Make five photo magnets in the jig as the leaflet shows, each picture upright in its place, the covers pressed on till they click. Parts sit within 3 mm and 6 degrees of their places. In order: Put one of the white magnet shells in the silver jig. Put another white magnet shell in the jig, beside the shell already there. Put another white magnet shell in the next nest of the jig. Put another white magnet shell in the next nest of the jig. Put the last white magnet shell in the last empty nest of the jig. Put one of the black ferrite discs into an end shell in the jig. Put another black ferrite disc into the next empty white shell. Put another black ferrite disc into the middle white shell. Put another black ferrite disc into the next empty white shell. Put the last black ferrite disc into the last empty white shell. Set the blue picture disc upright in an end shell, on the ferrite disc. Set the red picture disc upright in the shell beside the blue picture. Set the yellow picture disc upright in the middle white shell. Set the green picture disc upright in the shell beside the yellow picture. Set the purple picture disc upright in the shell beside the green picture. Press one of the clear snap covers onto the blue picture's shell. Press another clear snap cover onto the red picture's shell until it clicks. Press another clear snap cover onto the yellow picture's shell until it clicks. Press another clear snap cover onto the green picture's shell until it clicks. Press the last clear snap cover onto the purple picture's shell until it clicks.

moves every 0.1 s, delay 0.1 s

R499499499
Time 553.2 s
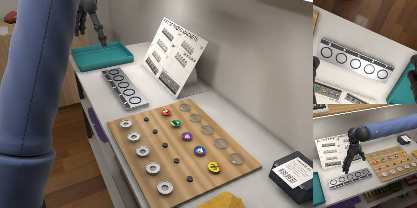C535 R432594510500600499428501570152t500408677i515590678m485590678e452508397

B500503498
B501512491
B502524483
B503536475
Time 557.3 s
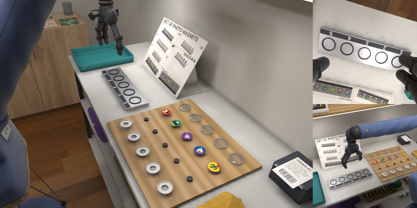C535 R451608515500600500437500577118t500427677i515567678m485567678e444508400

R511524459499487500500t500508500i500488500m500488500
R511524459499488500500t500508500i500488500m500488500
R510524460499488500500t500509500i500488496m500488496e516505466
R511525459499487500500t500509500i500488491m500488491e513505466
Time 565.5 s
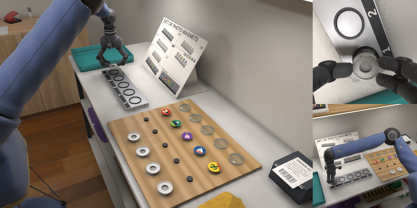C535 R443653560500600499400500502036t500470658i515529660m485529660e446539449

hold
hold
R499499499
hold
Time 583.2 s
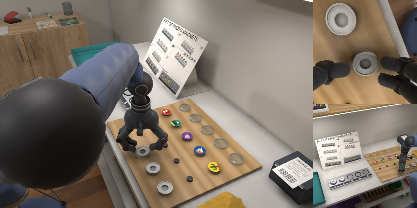C535 R490658407500600500400500508044t500466659i515532660m485532661e471544303

R499506501
R499502500
hold
Rt500501500i500496500m500495500
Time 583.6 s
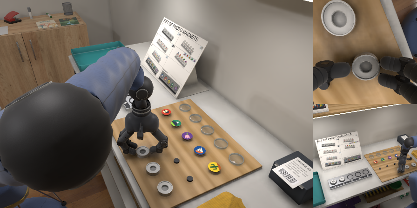C535 R490661407500600500400500508044t500466659i515532660m485532661e472545303

Rt500502500i500495500
Ri500495500m500494500
Ri500500499m500499500
Rt500504499i500499499m500498499
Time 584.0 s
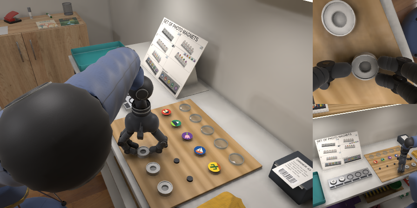C535 R490661407500600500400500508037t500468659i515528660m485527661e472545303

Ri500498500
Rt500501499i500499500m500498499
Rt500502499i500497500m500496499
Ri500497499
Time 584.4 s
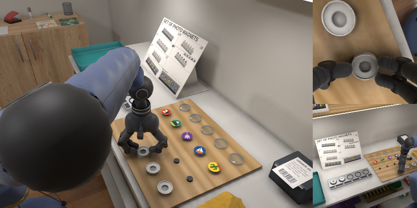C535 R490661407500600500400500508036t500469659i515528660m485527660e472545303

Rt500504499i500497499m500496499
hold
hold
R498491501i500497499e496497497
R498482503e493492499
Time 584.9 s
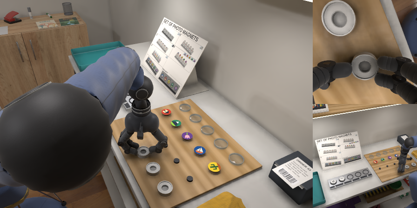C535 R490660407500600500400500508036t500469659i515528660m485527661e472545303

R495476514m500496498e495487509
R491475527t500504498e499483521
R489481540500499500500e504483534
R487489548e508485542
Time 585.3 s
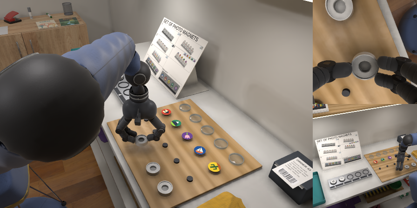C535 R488651416500600500400500508036t500469659i515528660m485527660e470539308

R485495550e510488546
R485497550e510491546
R485498551501499500500e509493547
R485499552e508495547
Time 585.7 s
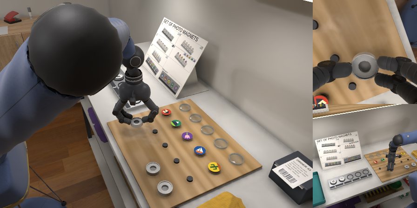C535 R482649438500600499400500507036t500469659i515528660m485527660e474532329

R486499551e506497547
R485499551501499500500e505498547
R485498550e503499546
R485498551e502500547
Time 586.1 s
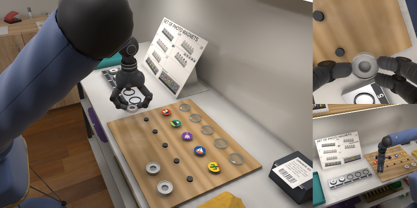C535 R476649461500600499400500505036t500469659i515528660m485527660e476529352

R486499550501499500500e500501547
R486499550e498501547
R486499551e497503547
R485498551501499500500e495504547
